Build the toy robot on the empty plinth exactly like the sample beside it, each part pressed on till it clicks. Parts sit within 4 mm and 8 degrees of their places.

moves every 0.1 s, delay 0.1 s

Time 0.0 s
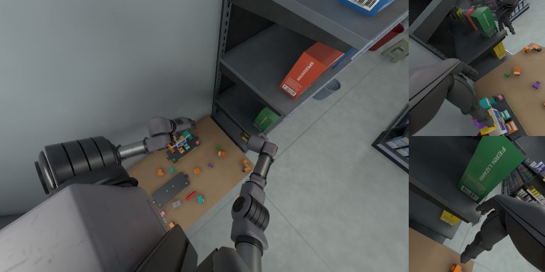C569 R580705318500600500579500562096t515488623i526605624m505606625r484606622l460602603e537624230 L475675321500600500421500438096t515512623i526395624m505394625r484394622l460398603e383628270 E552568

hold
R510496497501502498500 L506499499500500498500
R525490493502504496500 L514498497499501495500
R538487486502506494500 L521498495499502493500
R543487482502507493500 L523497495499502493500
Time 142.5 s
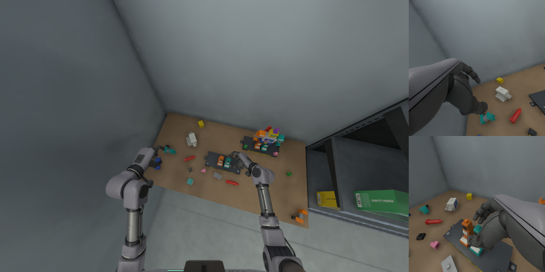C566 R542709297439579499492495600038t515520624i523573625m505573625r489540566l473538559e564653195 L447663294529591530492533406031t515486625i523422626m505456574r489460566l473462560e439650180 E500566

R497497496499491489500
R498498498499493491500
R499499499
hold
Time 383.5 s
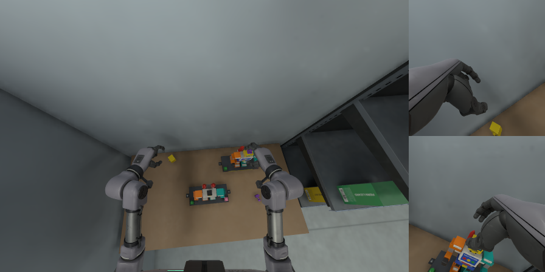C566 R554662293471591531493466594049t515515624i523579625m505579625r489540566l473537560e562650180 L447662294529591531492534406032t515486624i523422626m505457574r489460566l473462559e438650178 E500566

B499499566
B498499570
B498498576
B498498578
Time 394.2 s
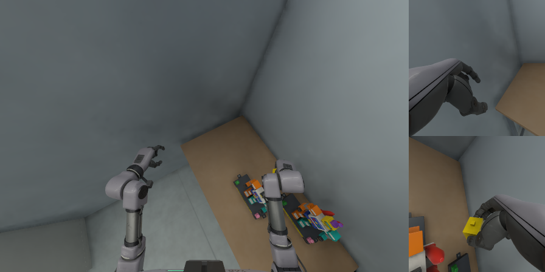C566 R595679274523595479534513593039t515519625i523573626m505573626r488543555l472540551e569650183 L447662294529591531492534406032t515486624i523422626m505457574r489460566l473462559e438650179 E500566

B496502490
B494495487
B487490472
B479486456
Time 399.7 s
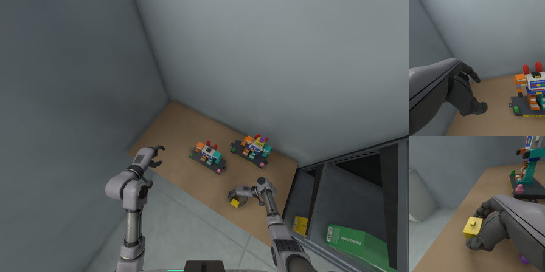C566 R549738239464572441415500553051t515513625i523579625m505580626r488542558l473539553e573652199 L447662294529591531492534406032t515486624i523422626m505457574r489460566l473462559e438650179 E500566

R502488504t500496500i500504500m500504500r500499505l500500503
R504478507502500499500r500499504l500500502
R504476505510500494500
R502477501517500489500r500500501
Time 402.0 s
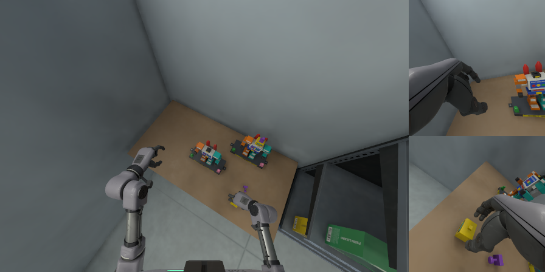C566 R548734238500600500415500552058t515510625i524583625m505583626r489540566l473538559e560643162 L447662294529591531492534406032t515486624i523422626m505457574r489460566l473462559e438650179 E500566

R500511499t500504500i500495500m500494500
Rt500504500i500495500m500494500
Rt500504500i500495500m500494500
R500500500t500504500i500495500m500494500
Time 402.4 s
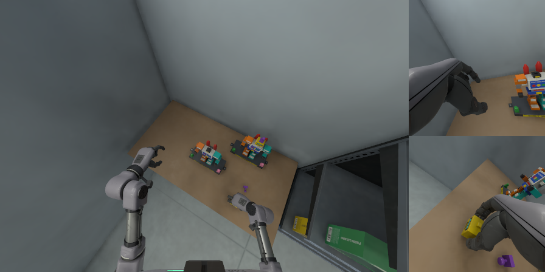C566 R548738238500600501415500553046t515515625i523576625m505575626r489540566l473538559e560644163 L447662294529591531492534406032t515486624i523422626m505457574r489460566l473462559e438650179 E500566

Rt500504500i500495500m500494500
Rt500500499i500495500m500499499
Ri500498500
R500498500t500507499i500498499m500496498r500500499
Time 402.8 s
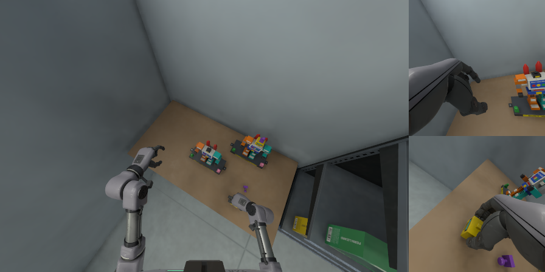C566 R548738238500600501415500553041t515515625i523572626m505572626r489540566l473538559e560644163 L447662294529591531492534406032t515486624i523422626m505457574r489460566l473462559e438650179 E500566

R500487501t501514498i500496499m500493498r500500497l500500498
R501475505500501501500t501517498i500494499m500491498
R501466518500504502500r500500497l500500497
R502462532501507502500i499493499r500500497
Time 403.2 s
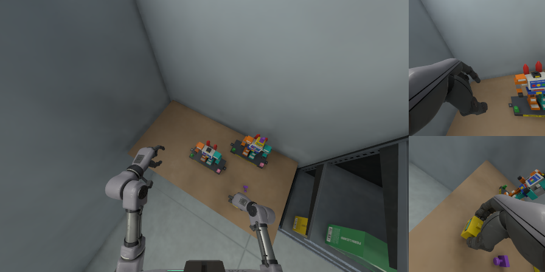C566 R548731240499600501416499554039t515517624i523572625m505571625r489540563l473538557e561642160 L447662294529591531492534406032t515486624i523422626m505457574r489460566l473462559e438650179 E500566

R501461542501509502500l500500498
R502462545501510503500r500500497l500500498
R502463547501510503500
R502464547502510503500r500501497l500501498
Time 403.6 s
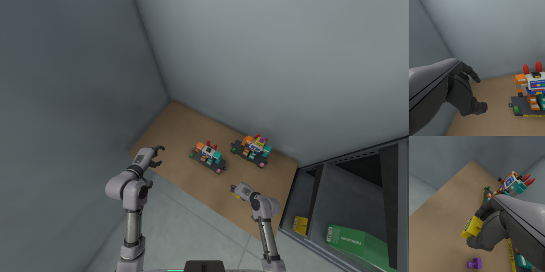C566 R549717254496600502422496563039t515517624i523571625m505571625r489540560l473538555e561644165 L447662294529591531492534406032t515486624i523422626m505457574r489460566l473462559e438650179 E500566

R502465545502510503500
R502465545501510503500
R502464546501510503500r500501498l500501498
R501463547502510503500
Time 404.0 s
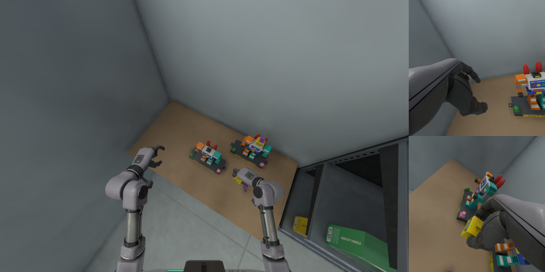C566 R550703273493600505433491573039t515517624i523571625m505571625r488541558l473539553e562649176 L447662294529591531492534406032t515486624i523422626m505457574r489460566l473462559e438650179 E500566

R501464545502510503500
R502468541501509502500
R501479526501506501500
hold
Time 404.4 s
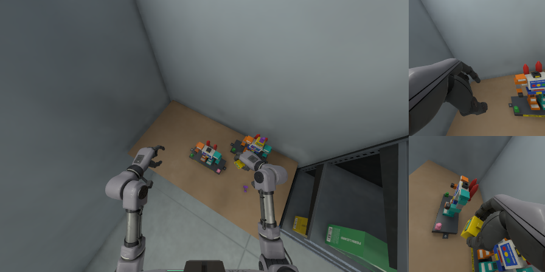C566 R550686294489599508445487583039t515517624i523571625m505571625r488542556l472539551e560653193 L447662294529591531492534406032t515486624i523422626m505457574r489460566l473462559e438650179 E500566

R500500499
hold
hold
B495506500
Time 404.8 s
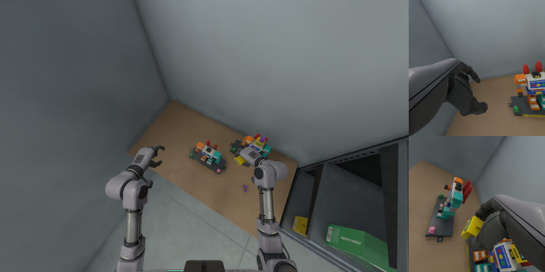C566 R550686295489599509446487583039t515517624i523571625m505571625r488542556l472539551e560653193 L447662294529591531492534406032t515486624i523422626m505457574r489460566l473462559e438650179 E500566

B487517500
B477529500
R497501498 B470538500
B464545500
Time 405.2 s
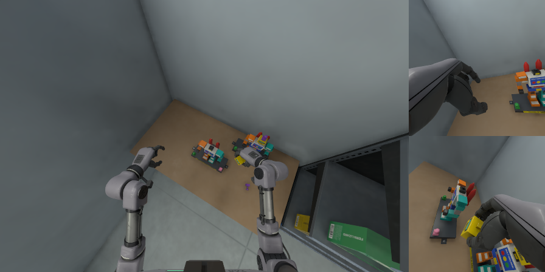C566 R550686295489599509446487583039t515517624i523571625m505571625r488542556l472539551e557653191 L447662294529591531492534406032t515486624i523422626m505457574r489460566l473462559e436650177 E500566

B461548499
B461548499
B464544499
B469538500
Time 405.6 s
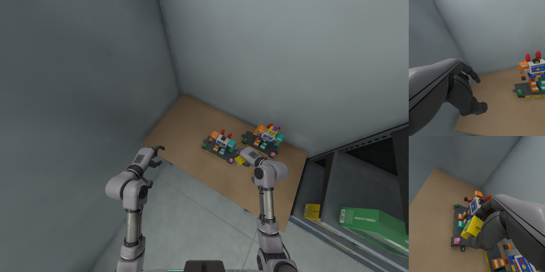C566 R550686295489599509446487583039t515517624i523571625m505571625r488542556l472539551e558653191 L447662294529591531492534406032t515486624i523422626m505457574r489460566l473462559e436650177 E500566

B477528500
B487517500
hold
hold
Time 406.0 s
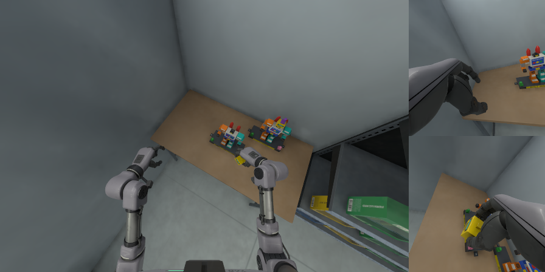C566 R550686294489599509446487583039t515517624i523571625m505571625r488542556l472539551e560653193 L447662294529591531492534406032t515486624i523422626m505457574r489460566l473462559e438650179 E500566

hold
hold
hold
hold
